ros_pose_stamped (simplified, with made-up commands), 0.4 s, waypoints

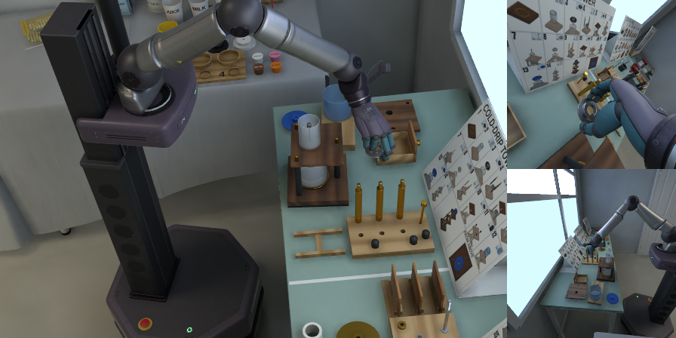R 652 25 185, 0 0 -100, 68 -74 0, 51, tips 15 12 124, 24 78 125, 6 79 125, -10 42 56, -22 42 51. Base. Camera 726 -1293 1490, -21 66 -72, 97 20 -10
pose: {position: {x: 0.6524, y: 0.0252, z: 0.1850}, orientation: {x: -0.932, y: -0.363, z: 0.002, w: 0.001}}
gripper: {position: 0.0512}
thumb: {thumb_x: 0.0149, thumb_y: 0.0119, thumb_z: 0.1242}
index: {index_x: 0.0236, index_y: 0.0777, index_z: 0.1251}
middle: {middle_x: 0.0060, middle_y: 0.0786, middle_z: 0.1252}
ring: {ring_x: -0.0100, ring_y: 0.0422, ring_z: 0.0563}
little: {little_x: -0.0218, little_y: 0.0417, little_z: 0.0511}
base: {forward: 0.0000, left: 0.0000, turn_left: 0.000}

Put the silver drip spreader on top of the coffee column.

pose: {position: {x: 0.6215, y: 0.0377, z: 0.2373}, orientation: {x: -0.815, y: -0.580, z: 0.001, w: 0.003}}
gripper: {position: 0.0363}
thumb: {thumb_x: 0.0158, thumb_y: 0.0275, thumb_z: 0.1223}
index: {index_x: 0.0228, index_y: 0.0690, index_z: 0.1238}
middle: {middle_x: 0.0060, middle_y: 0.0715, middle_z: 0.1233}
ring: {ring_x: -0.0105, ring_y: 0.0417, ring_z: 0.0568}
little: {little_x: -0.0212, little_y: 0.0408, little_z: 0.0518}
